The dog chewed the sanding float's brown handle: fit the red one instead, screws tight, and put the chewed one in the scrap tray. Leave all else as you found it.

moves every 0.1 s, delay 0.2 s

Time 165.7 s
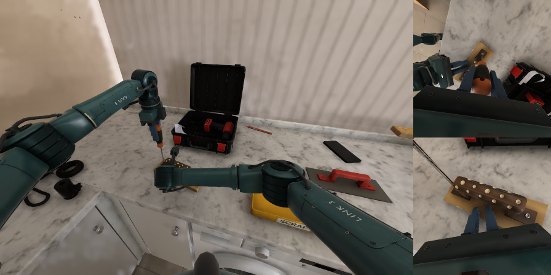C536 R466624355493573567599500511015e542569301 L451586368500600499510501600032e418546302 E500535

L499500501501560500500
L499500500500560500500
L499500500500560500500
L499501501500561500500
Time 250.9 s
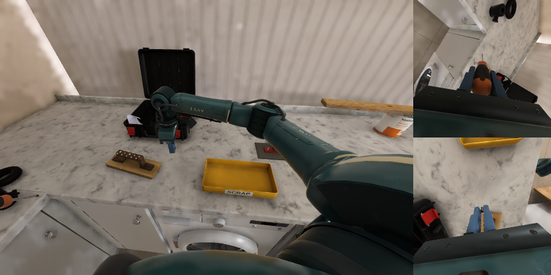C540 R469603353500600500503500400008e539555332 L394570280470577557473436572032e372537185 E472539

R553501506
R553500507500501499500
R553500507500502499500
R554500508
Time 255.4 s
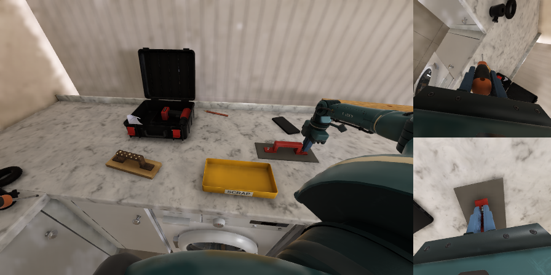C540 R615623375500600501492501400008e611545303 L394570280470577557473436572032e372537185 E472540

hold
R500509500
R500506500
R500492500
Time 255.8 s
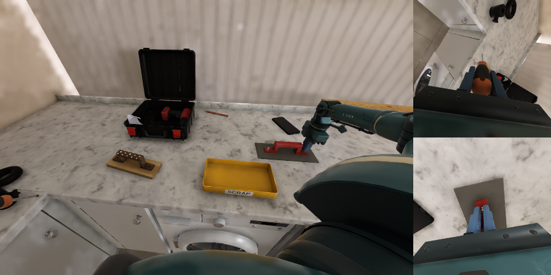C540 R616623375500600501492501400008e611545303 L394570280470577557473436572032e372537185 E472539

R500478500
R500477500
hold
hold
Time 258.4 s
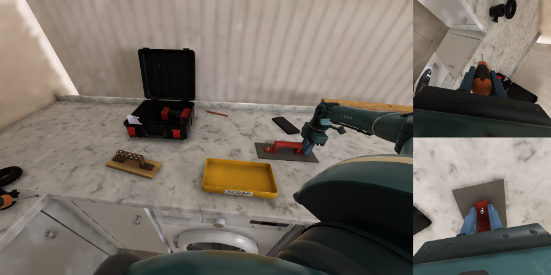C540 R616625374500600500492500400026e611546303 L394570280470577557473436572032e372537185 E472539

R500477500
R499455500
R495446499500498501500
R487452499500494501528
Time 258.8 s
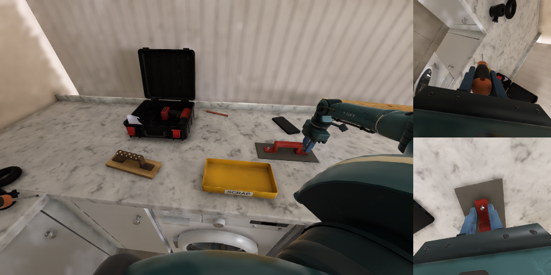C540 R615615374500600500492500400026e612543300 L394570280470577557473436572032e372537185 E472540

R471467498501488502500
R455484496502481504500
R447496495502478504500
R444499494502477504500
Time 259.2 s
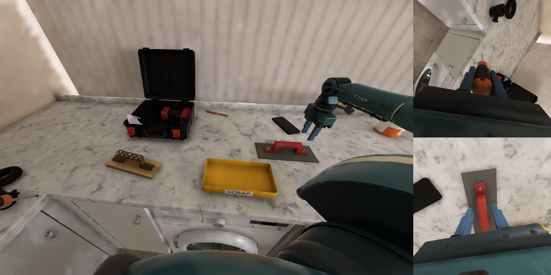C540 R607601373498600501505501400046e614540298 L394570280470577557473436572032e372537185 E472539

R444500494502477505500
R445500495503477505500
R444500495504477505500
R445500495504477504500
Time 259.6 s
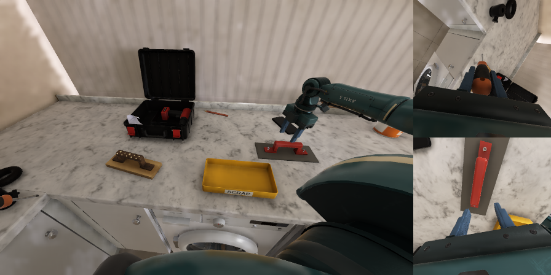C540 R583600371491600503538506408054e614540298 L394570280470577557473436572032e372537185 E472539

R445500495505477504500
R446499495505478504500
R446499495505478504500
R446499495506478504500e485510517
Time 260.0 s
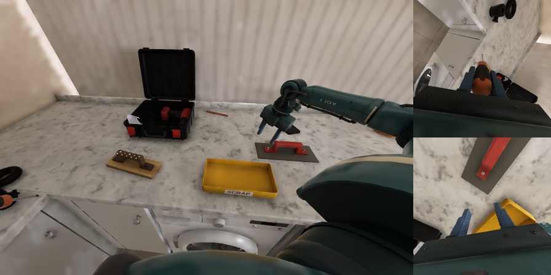C540 R559600369484598505566515427054e611543303 L394570280470577557473436572032e372537185 E472539

R445500495507478504500e483508518
R445499495507478503500
R445499495507478503500
R445499496507478503500
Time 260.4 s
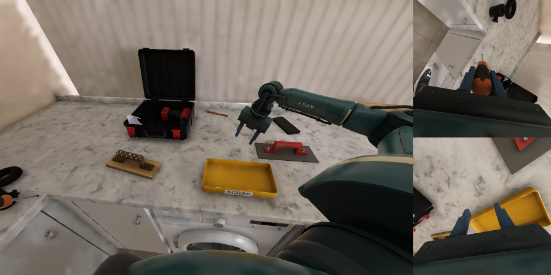C540 R536600367476597507585524454054e604548310 L394570280470577557473436572032e372537185 E472539

R445499496508478503500
R445499495509478503500
R445500495509478503500
R446499495509479503500
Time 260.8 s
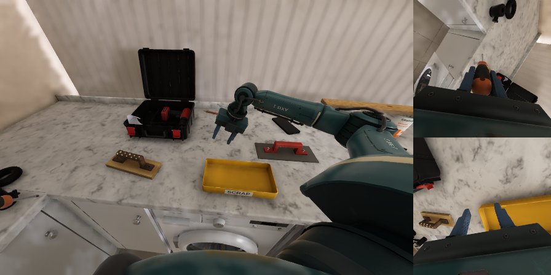C540 R512600365470595509594531488054e593553318 L394570280470577557473436572032e372537185 E472539

R446499495510479503500e467505516
R446499496510479503500
R445499496510479503500
R447499496511480502500
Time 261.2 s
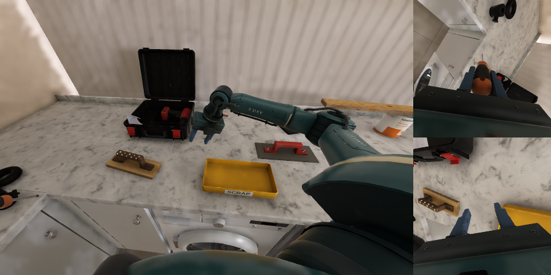C540 R488600363463592511591534523054e579557326 L394570280470577557473436572032e372537185 E472539

R445499495512480502500
R446499495511480502500
R446499495512480502500
R446499496513480502500
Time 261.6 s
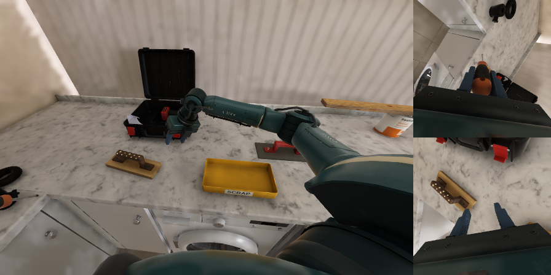C540 R464599361457589513578530554054e562559331 L394570280470577557473436572032e372537185 E472539

R445499495513481502500
R445498496513481502500
R445498496513481502500
R446500496513482502500
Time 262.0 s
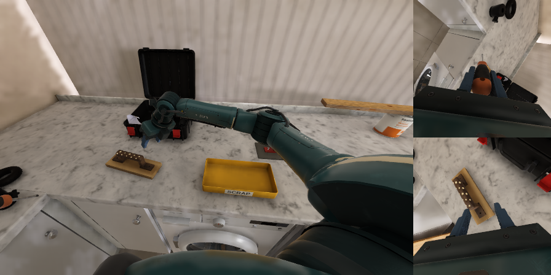C540 R441599358451586515558519580054e543560331 L394570280470577557473436572032e372537185 E472539

R451506496513483501500
R459511497511486501500
R476509498507492501500
hold
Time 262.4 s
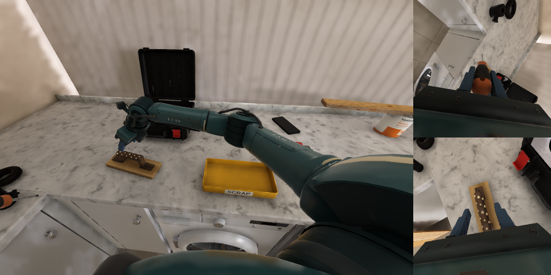C540 R419600357445582516533503594054e523559328 L394570280470577557473436572032e372537185 E472539

R501500501
hold
hold
hold
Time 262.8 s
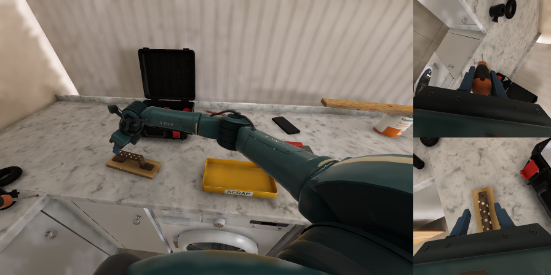C540 R415602356444581517529500596054e518559325 L394570280470577557473436572032e372537185 E472539

hold
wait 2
R500518501
R499535501
R499538501
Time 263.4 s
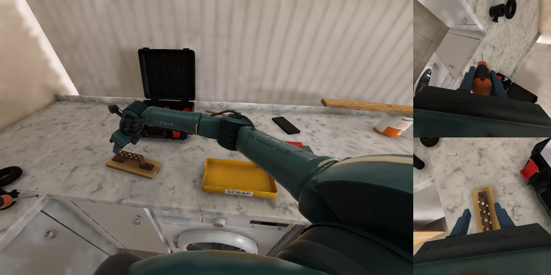C540 R415602356444581517529500596054e518559325 L394570280470577557473436572032e372537185 E472539

R500529500500501500500
R500516499
R500506500
hold
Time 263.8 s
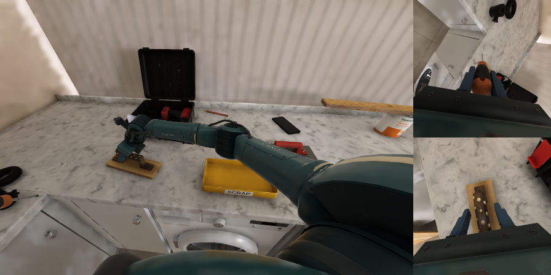C540 R415616357444581517530500596054e517565323 L394570280470577557473436572032e372537185 E472539

R500500500500500500460
R500499500500500500460
R500499500500500500460
R500499500500500500460
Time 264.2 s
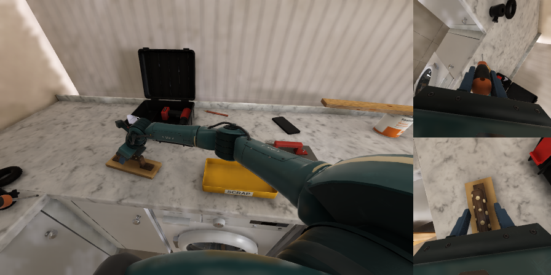C540 R415617357444581518530500595050e516566322 L394570280470577557473436572032e372537185 E472539

hold
hold
hold
hold
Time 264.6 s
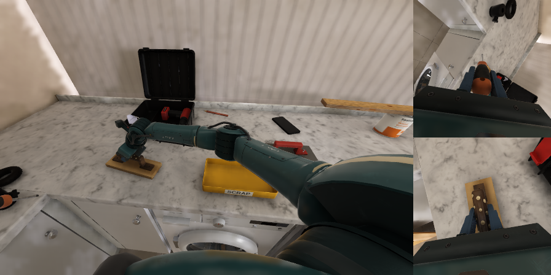C540 R415617357444581518530500595026e516566322 L394570280470577557473436572032e372537185 E472539

R502478500
R506458499500499500500
R520455497
R535469493500498500500
R545483492499497500500
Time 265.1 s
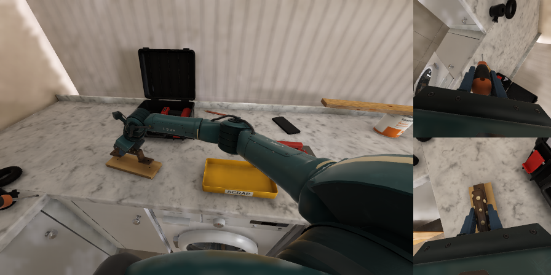C540 R417606356444581518529500596026e519562325 L394570280470577557473436572032e372537185 E472539

R551494491499497500500
R553500490499497500500
R553501490500497500500
R553501490500496500500
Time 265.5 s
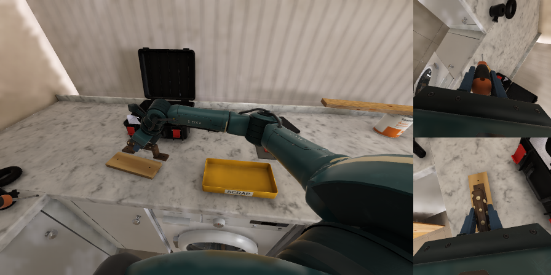C540 R439599353443581515526500597026e544561331 L394570280470577557473436572032e372537185 E472539

R552501490
R552500490499497499500
R552501490499496499500
R553501490
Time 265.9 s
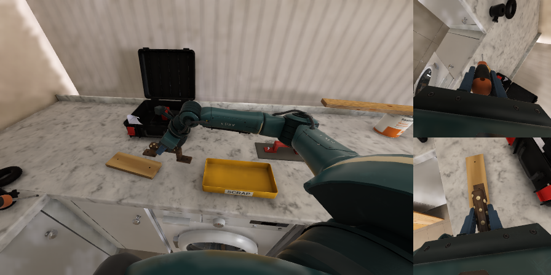C540 R458599349442581513522500597026e562561330 L394570280470577557473436572032e372537185 E472539

R552501490500497500500
R552500490500496500500
R552501490
R552501491500497500500
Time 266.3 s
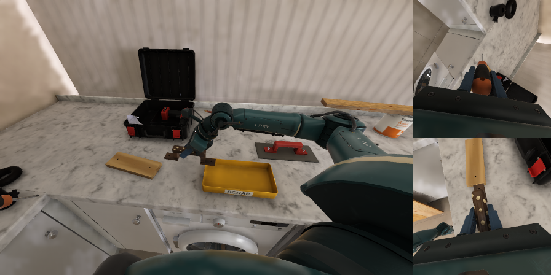C540 R481599345442581511518500598026e584558323 L394570280470577557473436572032e372537185 E472539

R553501491500497499500
R552500491500497499500
R550502491500497500500
R543513493499497500500
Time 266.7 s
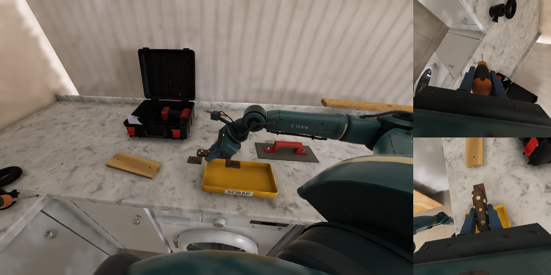C540 R506600341442581508513500599026e607547307 L394570280470577557473436572032e372537185 E472539

R533522495
R518517498
R506506499
R501501500
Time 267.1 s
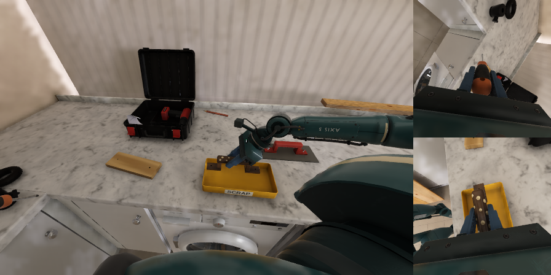C540 R520606339441581505510501599026e614541298 L394570280470577557473436572032e372537185 E472539

hold
hold
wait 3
R503518494
R505534488500501500500
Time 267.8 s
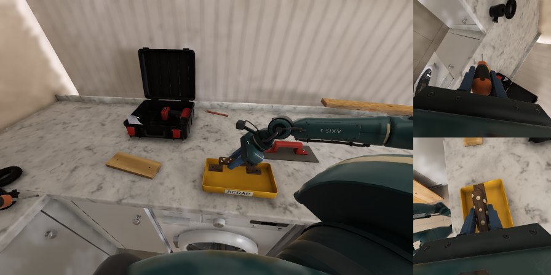C540 R521606339442581506510500599026e615540297 L394570280470577557473436572032e372537185 E472539

R504534491
R501524496
R500513499
R500504500
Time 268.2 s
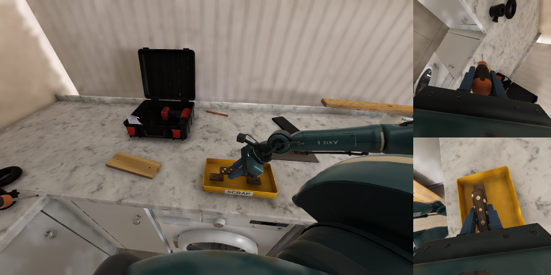C540 R523618336442581506511500599026e614542298 L394570280470577557473436572032e372537185 E472539

hold
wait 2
R500501500
R500503500
hold
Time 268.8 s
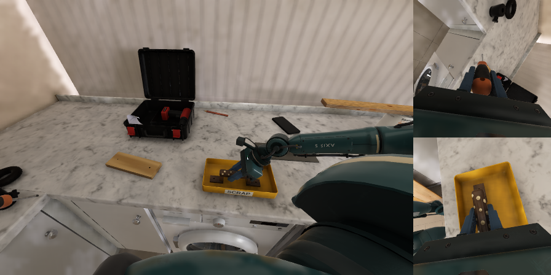C540 R522620335442581506511500599026e614543298 L394570280470577557473436572032e372537185 E472539

hold
R501501500500500500529
hold
R500501500
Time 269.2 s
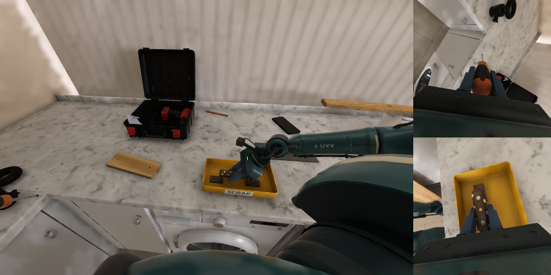C540 R522621336442581506511500599026e614543299 L394570280470577557473436572032e372537185 E472539

hold
hold
hold
hold
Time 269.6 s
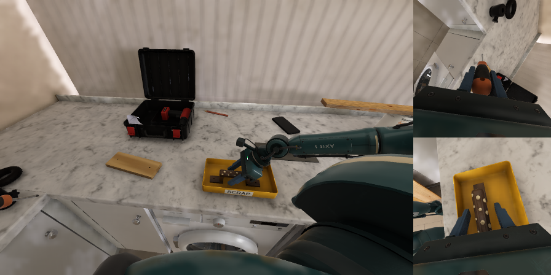C540 R523621335442581506511500599055e614543299 L394570280470577557473436572032e372537185 E472539

hold
R500478500
R501457501
R506450504
R513456507
R527472516
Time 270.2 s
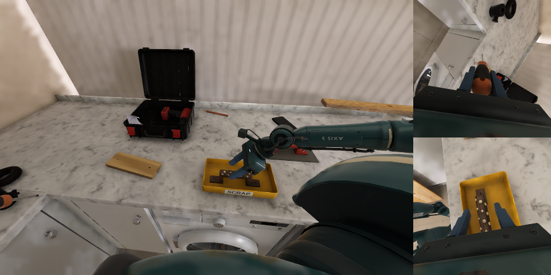C540 R523610336442581506511500599055e615540296 L394570280470577557473436572032e372537185 E472540

R538488524e507492485
R543497528500500500500e506497487
R545500529
R546502529500499499500
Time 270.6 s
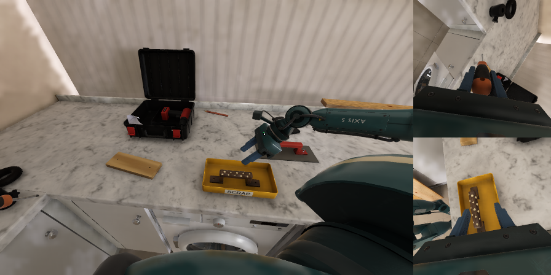C540 R535599344441581506511500599055e619534289 L394570280470577557473436572032e372537185 E472539

R545501529
R544501528
R545501528
R545500528
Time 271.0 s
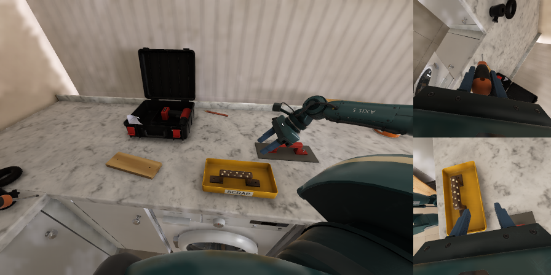C540 R557599357441581505510500600055e619534288 L394570280470577557473436572032e372537185 E472539

R545500528
R545501528
R544503528500500499500
R537512524
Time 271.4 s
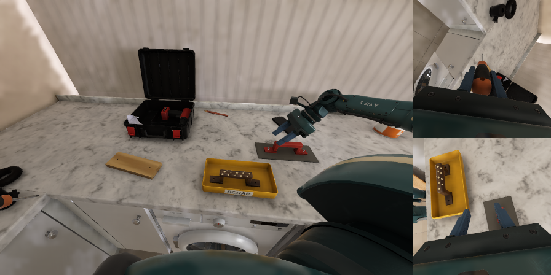C540 R574599368441581505510501600055e618536291 L394570280470577557473436572032e372537185 E472539

R528521518
R516518509
hold
R501500500501500499500
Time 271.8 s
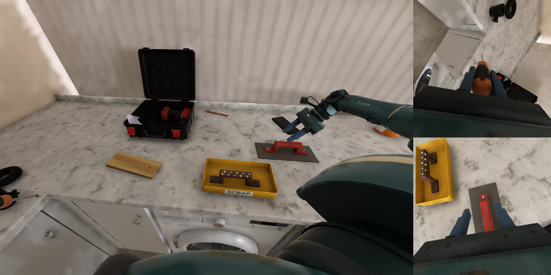C540 R589604376441581505509501600055e613542300 L394570280470577557473436572032e372537185 E472539

hold
R500500501
hold
hold
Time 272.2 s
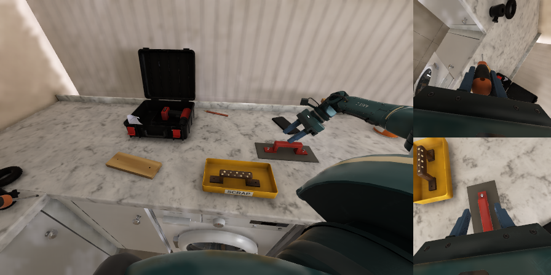C540 R589605377442581505509500600055e612543301 L394570280470577557473436572032e372537185 E472539

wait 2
R500517500
R500533500
R500536500
R501529500
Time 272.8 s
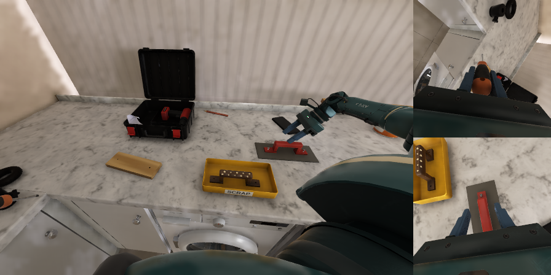C540 R589608377442581506509500600055e612544302 L394570280470577557473436572032e372537185 E472539

R500516500
hold
hold
R501500500500499500460
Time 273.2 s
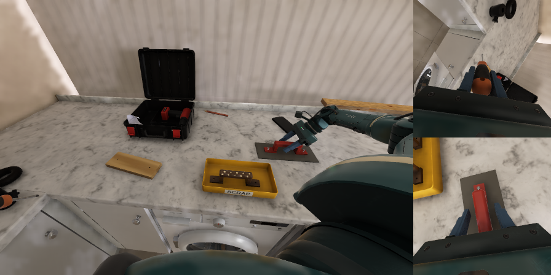C540 R589620377441581505509500600055e609548304 L394570280470577557473436572032e372537185 E472539

R501500500500499500460
R500500500500500500460
R499500500500500500460
R500500500500500500464
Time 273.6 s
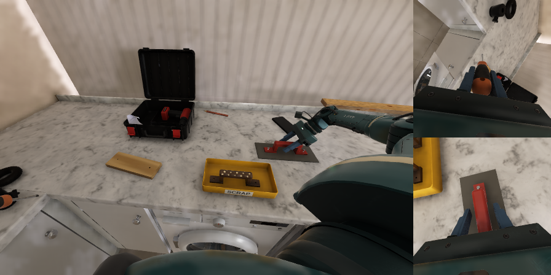C540 R589620377442581505508500600046e609548305 L394570280470577557473436572032e372537185 E472539

hold
hold
hold
R499477500
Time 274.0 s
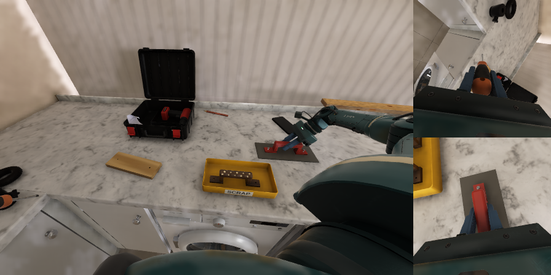C540 R589620377442581505508500600026e609548305 L394570280470577557473436572032e372537185 E472539

R495455499
R481455497500501500500
R463470495
R452485495500501500500
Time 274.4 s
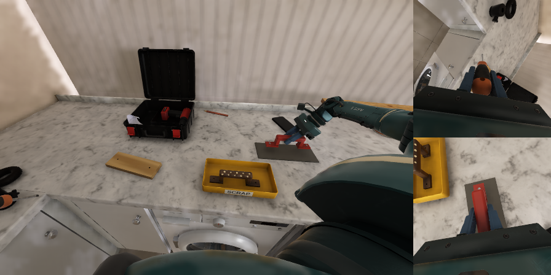C540 R587608377442581506509500600026e611545302 L394570280470577557473436572032e372537185 E472540

R446494494500502501500
R445499493500502501500
R445499493500502501500
R445499494500502500500
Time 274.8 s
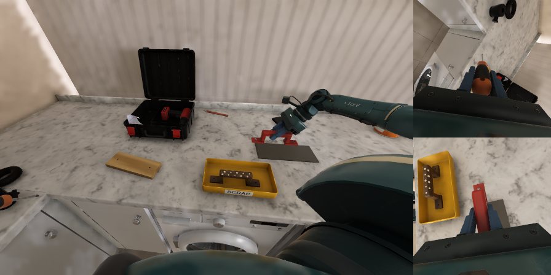C540 R567602374442581507511500599026e614541298 L394570280470577557473436572032e372537185 E472540

R445499494500502500500
R445500493500502501500
R445499493500502501500e488508516
R446499494500502500500e484506520
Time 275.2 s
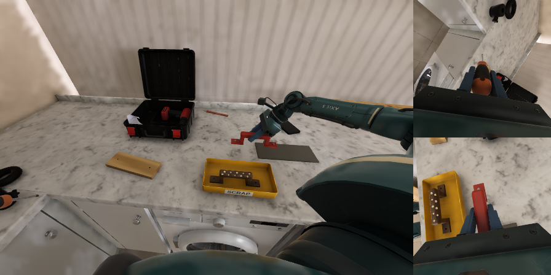C540 R543602372443581508514500599026e612543301 L394570280470577557473436572032e372537185 E472539

R446499494500502500500
R445500493
R446500493500502500500
R446499493
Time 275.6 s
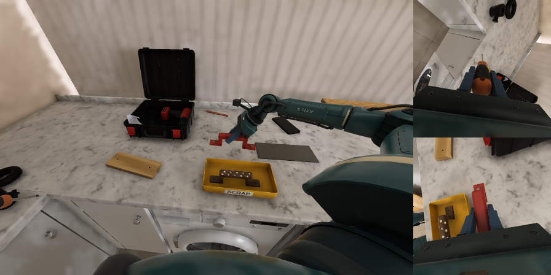C540 R519602369443581510517500599026e605546309 L394570280470577557473436572032e372537185 E472539

R446499493500502501500
R446500494500502501500
R445500494500502500500
R445499494500502500500
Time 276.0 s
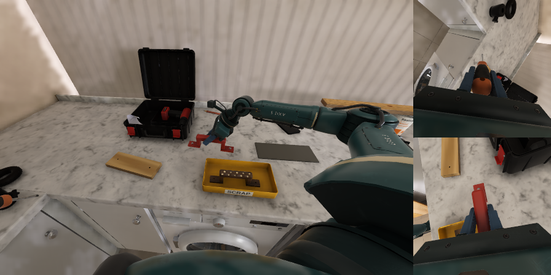C540 R496602366443581512520500598026e593551319 L394570280470577557473436572032e372537185 E472539

R446499493500502500500
R447500494500502500500
R446499494500502501500e454501514
R446500494500502501500
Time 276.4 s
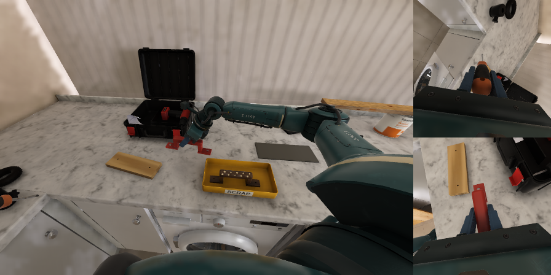C540 R472602363444582513523500597026e576555328 L394570280470577557473436572032e372537185 E472539

R445499494500502500500
R445500494500502500500
R446499494500502500500
R446500494500502500500
